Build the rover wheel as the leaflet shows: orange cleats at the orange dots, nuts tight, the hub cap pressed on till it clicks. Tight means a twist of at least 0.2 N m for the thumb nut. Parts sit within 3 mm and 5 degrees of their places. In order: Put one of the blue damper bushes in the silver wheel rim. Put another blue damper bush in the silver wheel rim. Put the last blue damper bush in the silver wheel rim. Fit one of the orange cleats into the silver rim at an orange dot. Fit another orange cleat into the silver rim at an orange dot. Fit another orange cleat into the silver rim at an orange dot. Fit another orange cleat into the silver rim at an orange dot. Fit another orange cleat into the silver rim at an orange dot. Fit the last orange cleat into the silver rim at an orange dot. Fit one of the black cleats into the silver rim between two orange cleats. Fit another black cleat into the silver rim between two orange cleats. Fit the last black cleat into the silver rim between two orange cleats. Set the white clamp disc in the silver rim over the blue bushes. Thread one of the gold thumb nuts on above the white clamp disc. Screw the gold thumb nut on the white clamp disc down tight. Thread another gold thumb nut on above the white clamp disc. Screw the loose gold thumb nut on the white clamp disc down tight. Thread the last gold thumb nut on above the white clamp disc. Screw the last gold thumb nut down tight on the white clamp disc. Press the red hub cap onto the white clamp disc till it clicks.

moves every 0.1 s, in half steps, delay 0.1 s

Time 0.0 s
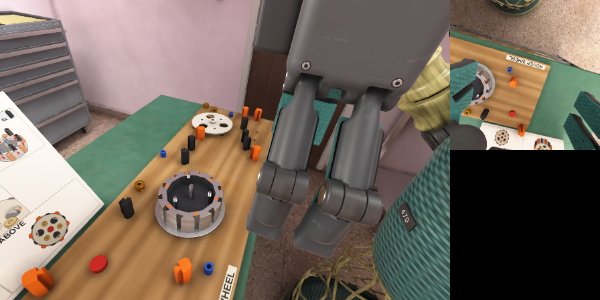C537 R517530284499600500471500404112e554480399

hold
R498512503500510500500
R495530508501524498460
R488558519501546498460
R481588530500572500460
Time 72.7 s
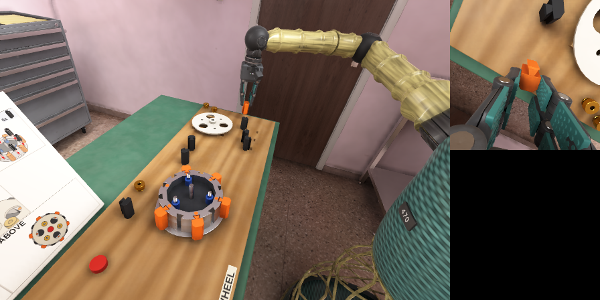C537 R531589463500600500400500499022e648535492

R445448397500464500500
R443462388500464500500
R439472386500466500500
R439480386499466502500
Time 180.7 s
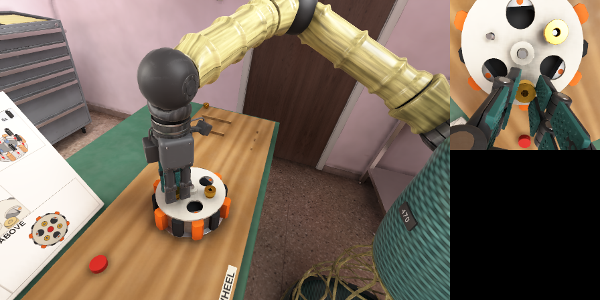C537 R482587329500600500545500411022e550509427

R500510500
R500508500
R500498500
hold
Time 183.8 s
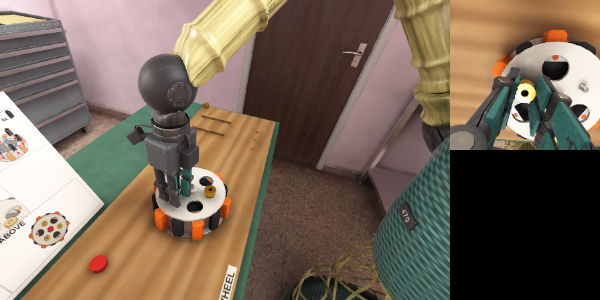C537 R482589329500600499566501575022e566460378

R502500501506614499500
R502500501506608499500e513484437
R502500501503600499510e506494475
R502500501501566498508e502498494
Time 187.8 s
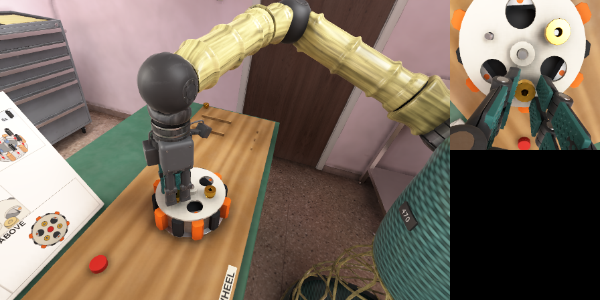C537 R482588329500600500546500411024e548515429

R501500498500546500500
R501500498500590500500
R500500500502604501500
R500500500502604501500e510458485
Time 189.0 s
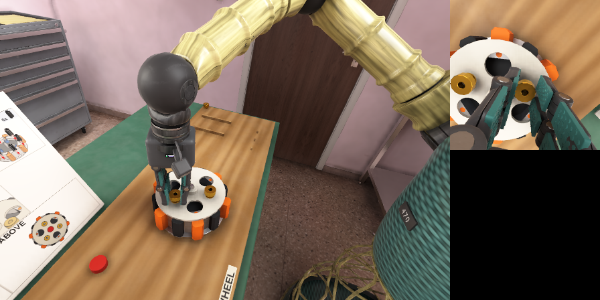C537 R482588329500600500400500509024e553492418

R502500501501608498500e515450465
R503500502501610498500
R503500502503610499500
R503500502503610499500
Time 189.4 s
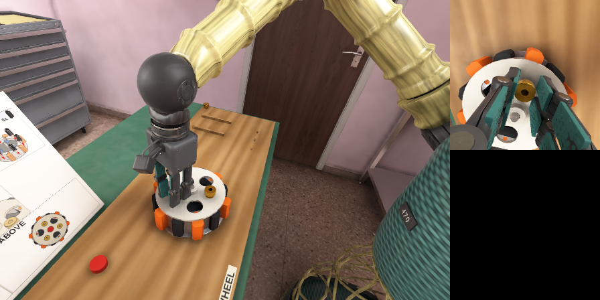C537 R482588329500600499440501580024e557482411

R503500502503612499500e520446442
R504500500503614499500
R504500500504616498500
R504500500502614497500e521448426
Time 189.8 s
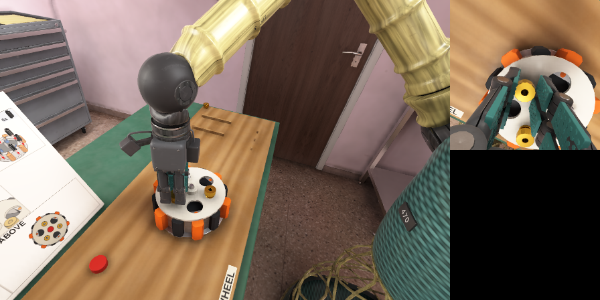C537 R482588329500600499522501597024e561471398

R504500500503614499500
R503500499503614499500
R503500499504616498500
R503500499504616498500e523462403
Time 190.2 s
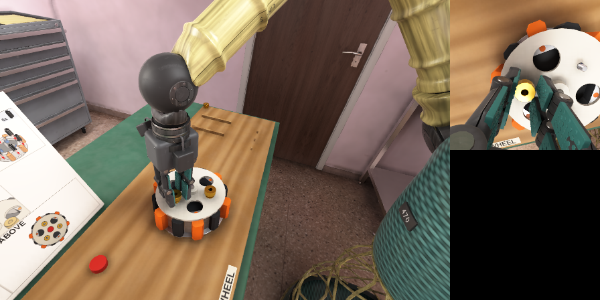C537 R482588329500600499584501555024e565463386

R503500499503612499510
R503500499503574499506
R502500501503528499500
hold
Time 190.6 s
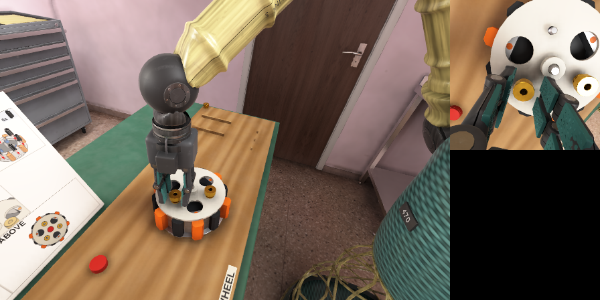C537 R482588329500600500600500491034e569457369

hold
hold
hold
hold
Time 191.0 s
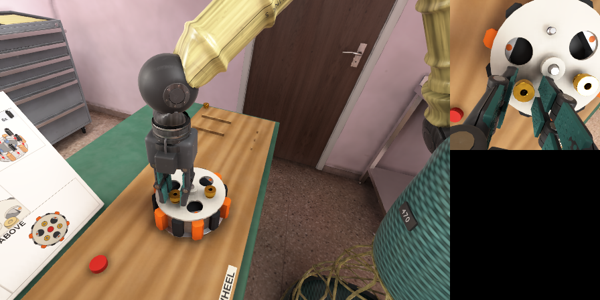C537 R482588329500600500600500491030e569457368

hold
hold
R500500500500452500500e492510535
R500500500498402499500
R499500502498386499500e478532588
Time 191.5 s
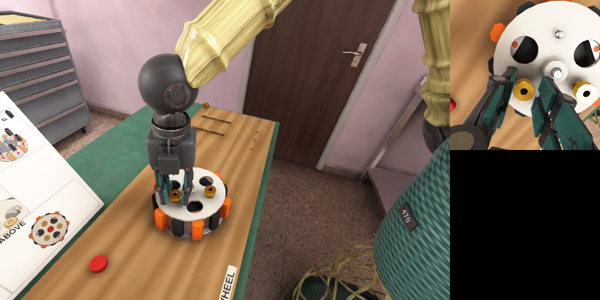C537 R482588329500600500599500517030e568458371

R499500502499386502500
R500500496499386502500
R501500498498386499500e476544575
R499502502498386499500
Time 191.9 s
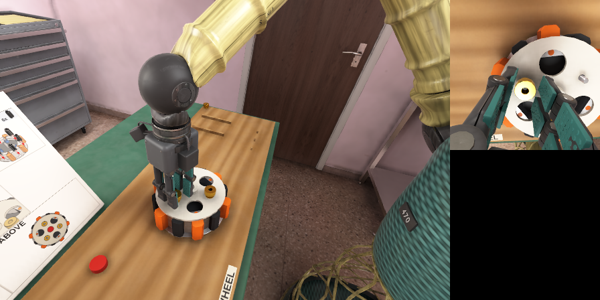C537 R482588329500600500550500586030e563466390

R500500500500386500500
R501500498500386500500
R501500498498386499500e481552557
R500502500498388499500
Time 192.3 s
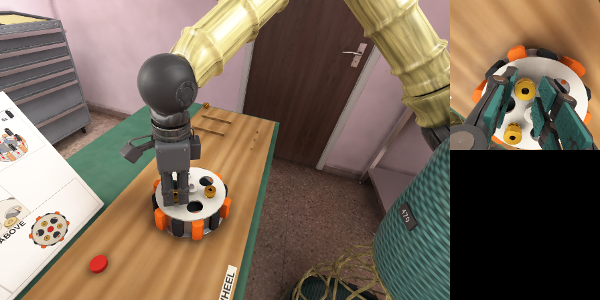C537 R482588329500600500466500594030e558477405

R500500500499390502500
R500500500497390501500e484548540
R501500498498392499500
R501502498500394500500
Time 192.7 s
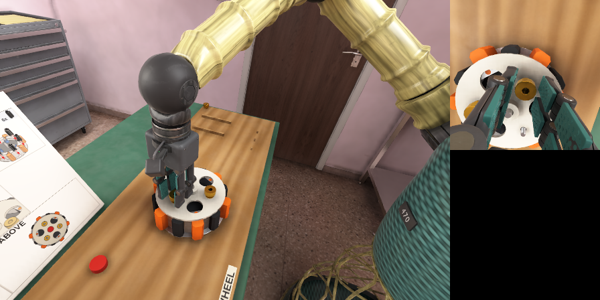C537 R482588329500600500407500536030e555488415

R500502500500394500500
R500500500500396500500
R500500500500396500500
R501500498500396500500
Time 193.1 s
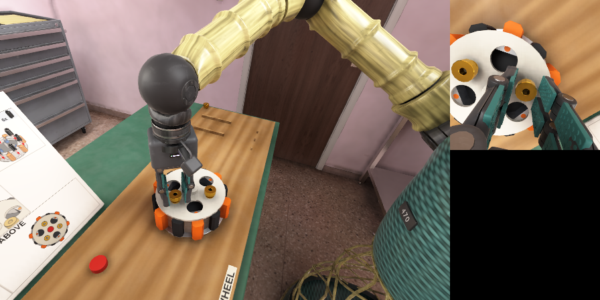C537 R482588329500600500409500458030e552498422

R500500500498396499500
R498500499498396499500
R499502497500396500500e492530509
R501500498500396500500
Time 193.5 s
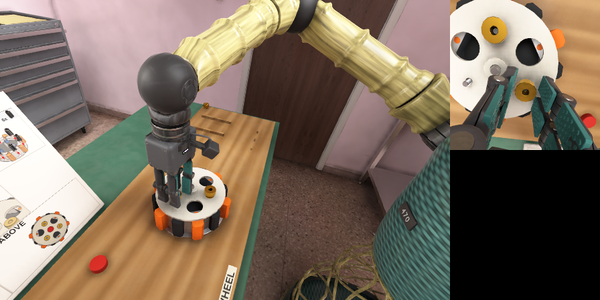C537 R482588329500600500467500406030e550507426

R501500498500396500500
R499500502499398502470
R500502500500432500500
R501500498500474500500
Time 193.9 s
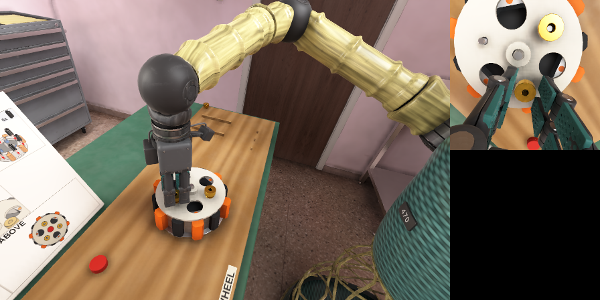C537 R482588329500600500541500409024e548514429

hold
hold
hold
R503500499500544500500
R503500499501588498500
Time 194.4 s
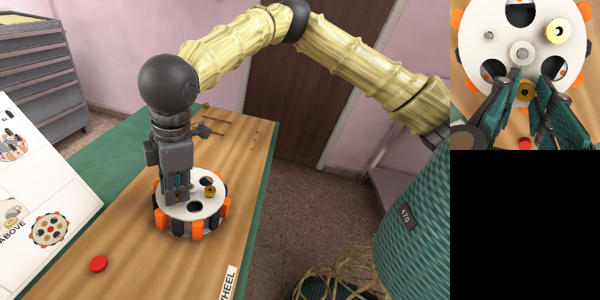C537 R482588329500600500545500411022e548515429

R503500499501604498500
R503500499501606498500
R503500499501606498500
R503500499503606499500
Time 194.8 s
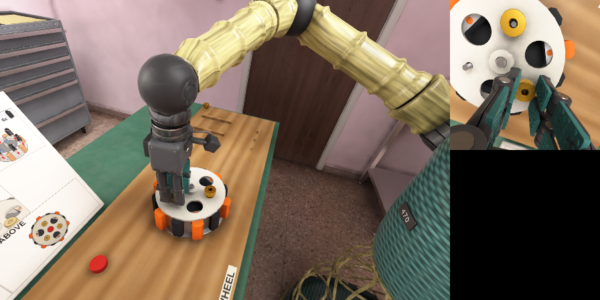C537 R482588329500600500475500403022e549509427

R503500499503606499500
R503500499501606498500
R502500501501606498500
R502500501501606498500e513452472
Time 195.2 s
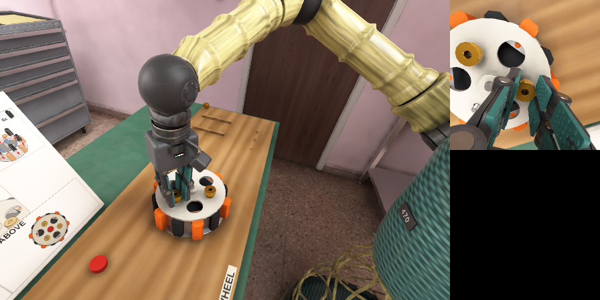C537 R482588329500600500413500450022e551501423

R503500499501606498500
R503500499503608499500
R503500499503610499500
R503500499501610498500
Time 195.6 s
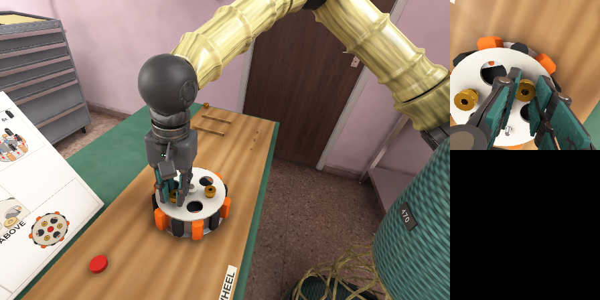C537 R482588329500600499404500528022e554491417

R503500499501610498500
R503500499503614499500e518444450
R503500499503616499500
R503500499503616499500e521444437
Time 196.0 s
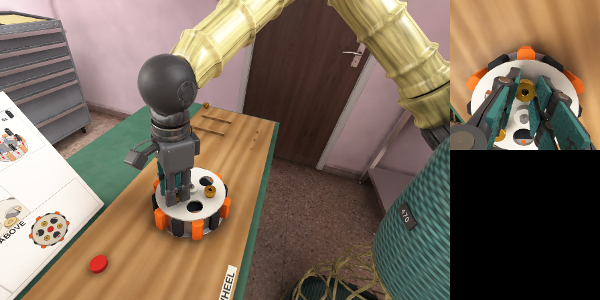C537 R482589329500600499457501590022e557480409

R503500499501616498500
R503500499503616499500e522446427
R503500499503616499500
R503498499504616498500e523452415
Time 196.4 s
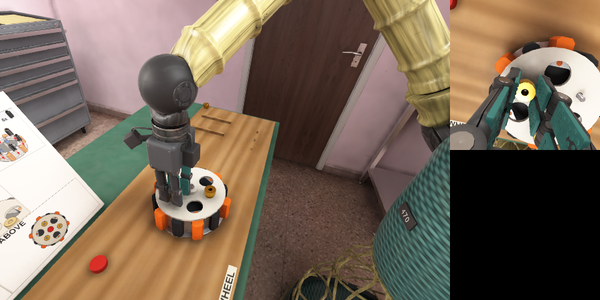C537 R482589329500600499552501586022e563466392

R502498501504616498500
R502498501503618499500
R502498501503614499510e525466404
R502498501503576499508
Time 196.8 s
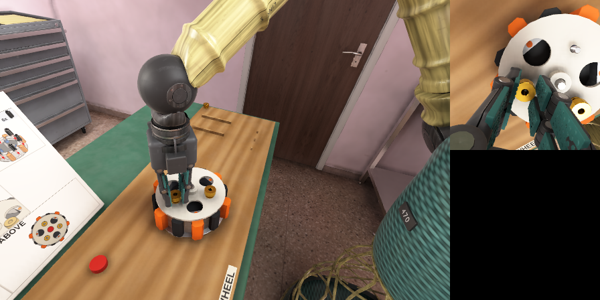C537 R482589329500600499599500515022e567458373

R502498501503530499500
hold
hold
hold
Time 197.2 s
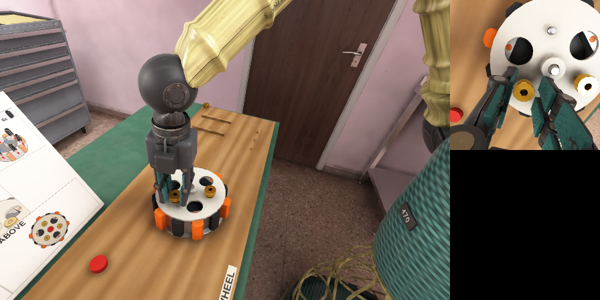C537 R482589329500600500600500491030e568457370

hold
hold
hold
hold
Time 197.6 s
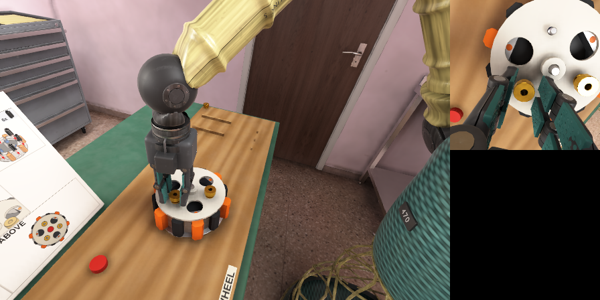C537 R482589329500600500600500492030e568457370

hold
R500500500500454500500
R500500500500406500500
R498502503497390501500e478532583
R499500502497388501500
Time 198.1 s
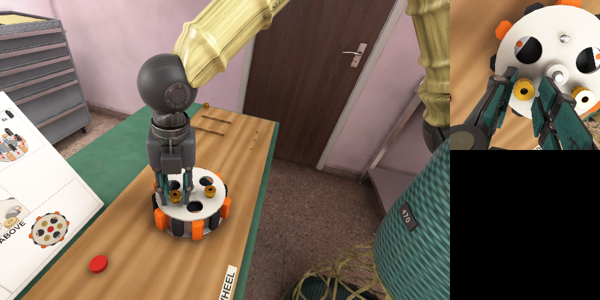C537 R482589329500600500593500536030e565462382

R502500497500388500500
R501500498500388500500
R500502500498388499500e478546569
R500500500498390499500
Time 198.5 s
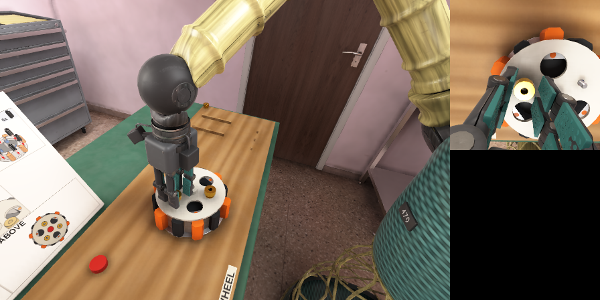C537 R482588329500600500543500590030e561469395

R501500498499390502500
R500500500499388502500
R500502500498388499500e482552548
R498502499498390499500
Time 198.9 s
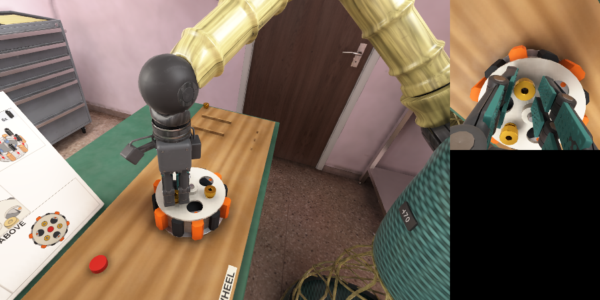C537 R482588329500600500460500592030e557480409

R499500497500392500500
R500500500500392500500
R502500501498392499500
R500500500498394499500e488542526
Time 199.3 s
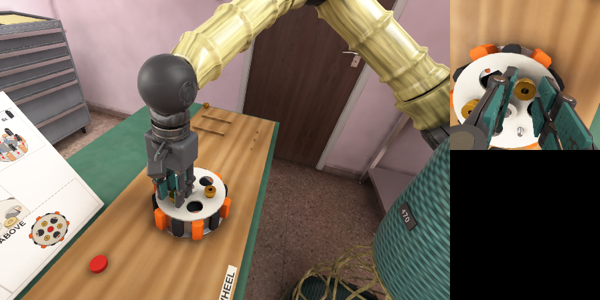C537 R482588329500600500405500532030e554491417

R501500498500394500500
R502502497500394500500
R501502498500394500500
R499500502500394500500
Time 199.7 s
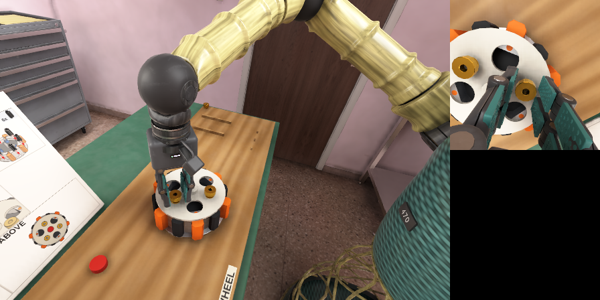C537 R482588329500600500412500453030e551500423

R500500500498396499500
R501500498498398499500
R500500500500398500500
R500500500500398500500
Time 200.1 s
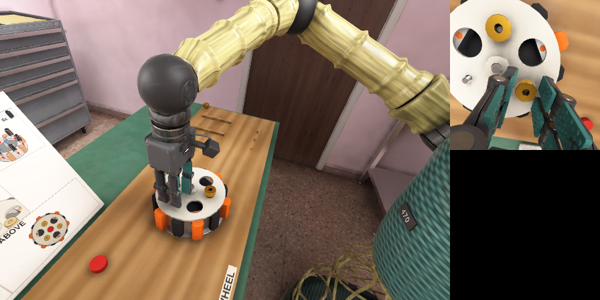C537 R482588329500600500473500404030e549509427

R501500498500412500470
R501502498500450500500
hold
hold
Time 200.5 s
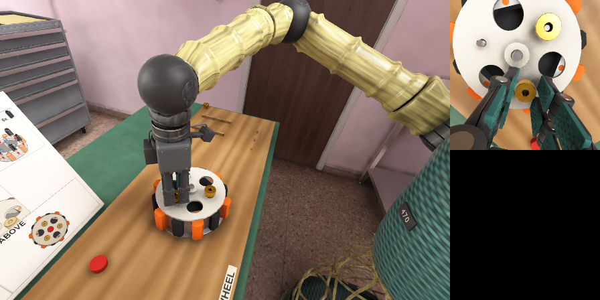C537 R482589329500600500532500405023e548515429

hold
R502500501500500500500
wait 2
R502500501500544500500
R502500501500588500500
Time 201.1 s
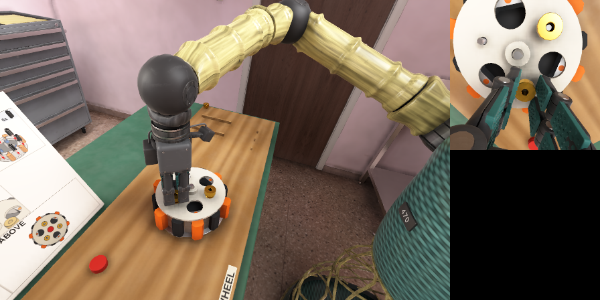C537 R482589329500600500533500406022e548515429

R502500501501604498500
R502500501501604498500
R502500501503604499500
R502500501503604499500e510454480
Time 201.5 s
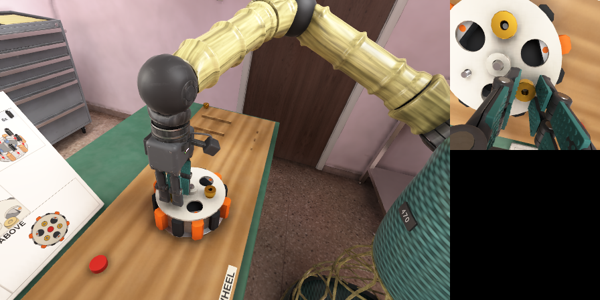C537 R482589329500600499455499411022e550507426

R502500501503606499500
R502500501503606499500
R502500501501604498500
R502500501500604500500
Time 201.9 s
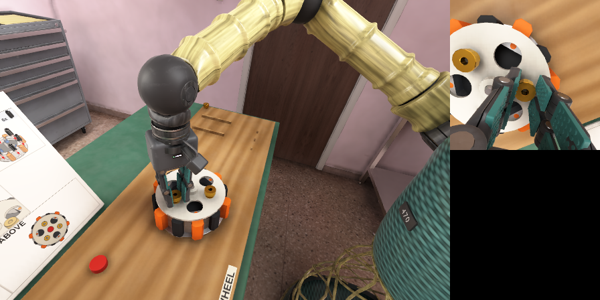C537 R482589329500600500408500460022e551500423

R502500501503606499500
R502500501503606499500
R502500501503604499500e515450465
R502500501501604498500
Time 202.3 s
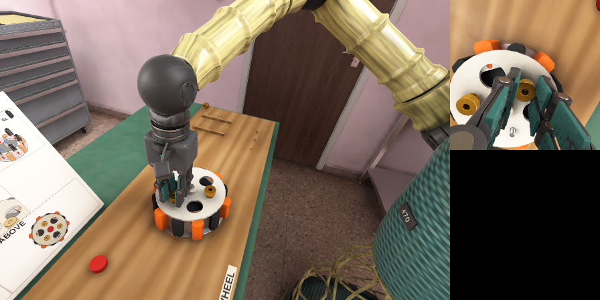C537 R482589329500600500407500536022e554491418

R502500501503606499500
R502500501503600499500
R502500501502578501500
R502500501502556501500
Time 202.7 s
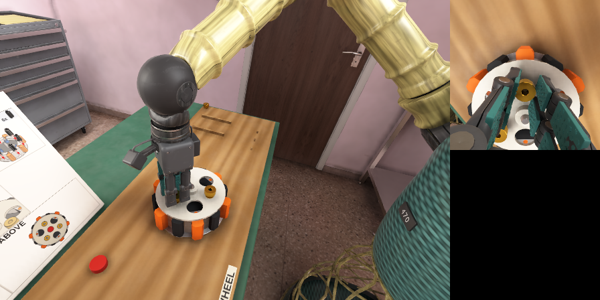C537 R482589329500600500458501591022e557482410

R502500501501546498500e508474472
R502500501501544498500
R502500501503542499500
R502500501502542501500
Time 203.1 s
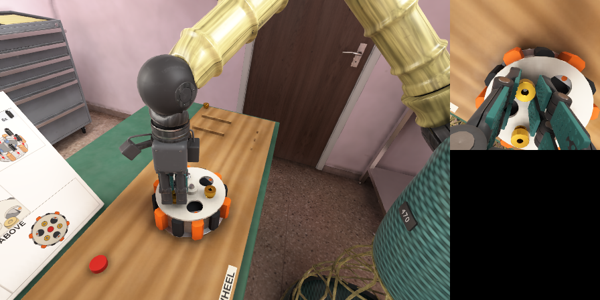C537 R482589329500600499495501600022e559476404

R502500501502542501500
R502500501501542498500
R502500501501542498500
R502498501503544499500
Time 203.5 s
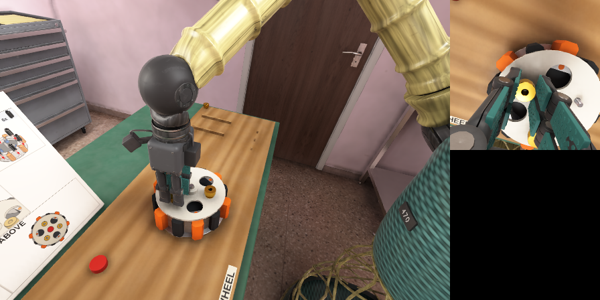C537 R482589329500600499526501597022e560472400

R502498501502544501500
R501498503500540500500
R501498503501532498500
R501498503501522498500
